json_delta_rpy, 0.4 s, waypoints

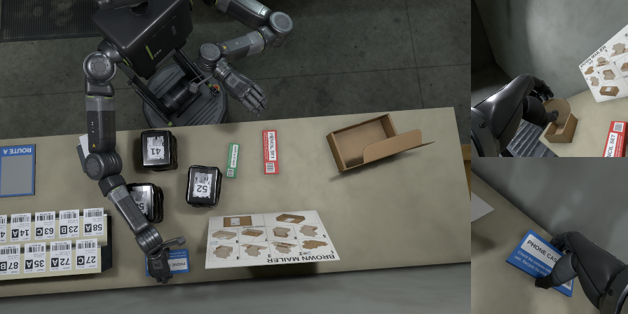R 628 -571 16, 0 0 -100, 78 -63 0, 82, tips 16 -1 125, 21 96 126, 4 96 125, -13 96 122, -28 93 108. L 494 27 285, 76 10 -64, -65 12 -75, 30, tips 15 -25 124, 21 -69 125, 4 -70 125, -13 -70 122, -27 -71 109. Base. Camera 677 -243 1339, -11 11 -99, 72 70 0

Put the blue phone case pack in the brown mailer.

{"right": {"position": {"x": -16.3, "y": 14.3, "z": 67.4}, "rotation": {"roll": 0.1, "pitch": 0.0, "yaw": 2.7}, "grip": 0.70, "thumb": {"thumb_x": -0.6, "thumb_y": 20.5, "thumb_z": 0.4}, "index": {"index_x": 0.0, "index_y": -10.6, "index_z": 1.1}, "middle": {"middle_x": 0.1, "middle_y": -6.7, "middle_z": 0.0}, "ring": {"ring_x": 0.2, "ring_y": -4.8, "ring_z": 0.6}, "little": {"little_x": -0.2, "little_y": 0.1, "little_z": -0.2}}, "left": {"thumb": {"thumb_x": 0.1, "thumb_y": 0.3, "thumb_z": 0.0}, "index": {"index_x": 0.0, "index_y": 0.4, "index_z": 0.0}, "middle": {"middle_x": 0.0, "middle_y": -0.3, "middle_z": -0.3}, "ring": {"ring_x": 0.0, "ring_y": -0.1, "ring_z": 0.0}, "little": {"little_x": 0.1, "little_y": -0.2, "little_z": 0.0}}, "base": {"forward": 0.0, "left": -0.2, "turn_left": 0.0}}
